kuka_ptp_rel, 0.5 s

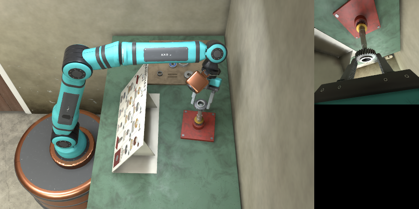R joints -4 15 77 -36 103 111, 758 -79 194, -22 -58 -78, 94 -35 0, 57. Base. Camera 653 -892 1399, -5 55 -83, 100 4 -4

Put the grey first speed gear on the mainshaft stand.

PTP_REL {A1 0.00, A2 0.04, A3 5.09, A4 0.54, A5 -4.19, A6 3.01}
GRIP(47.0)
